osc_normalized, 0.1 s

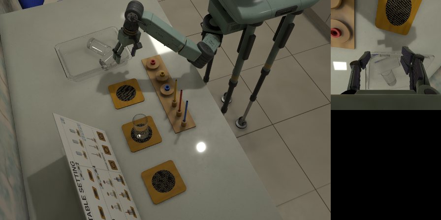R 753 103 1172, 25 -2 -97, 94 25 24, 78. Base. Camera 946 1048 2236, -21 -48 -85, -93 37 2

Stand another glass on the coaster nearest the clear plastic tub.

[0.036, -0.145, -0.004, -0.071, 0.010, 0.071, -0.30, 0.000, 0.000, 0.000]
